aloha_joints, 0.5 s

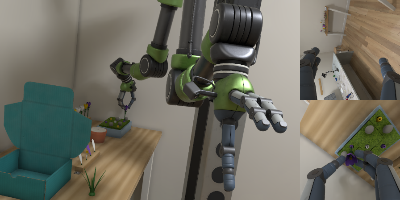R joints 64 5 83 -41 -86 -93, 197 -626 143, -2 0 -100, 85 52 -2, 19, tips 0 -18 145, 12 18 146, -12 17 146. L joints 90 0 124 1 -109 1, 82 710 389, 1 83 -56, 2 -56 -83, 126, tips 0 75 145, 12 -74 147, -12 -74 147. Torso joints 842. Base. Camera 279 1119 534, -12 -97 -19, -99 10 12
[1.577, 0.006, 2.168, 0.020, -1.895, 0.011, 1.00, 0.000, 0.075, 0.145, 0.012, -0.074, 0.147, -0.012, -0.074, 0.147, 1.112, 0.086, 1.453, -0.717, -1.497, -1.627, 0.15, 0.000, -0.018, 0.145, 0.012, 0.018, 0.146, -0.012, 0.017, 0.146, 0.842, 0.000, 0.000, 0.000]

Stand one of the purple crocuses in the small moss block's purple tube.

[1.577, 0.006, 2.168, 0.020, -1.895, 0.011, 1.00, 0.000, 0.075, 0.145, 0.012, -0.074, 0.147, -0.012, -0.074, 0.147, 1.112, 0.083, 1.484, -0.715, -1.518, -1.646, 0.14, 0.000, -0.018, 0.145, 0.012, 0.018, 0.146, -0.012, 0.017, 0.146, 0.842, 0.000, 0.000, 0.000]
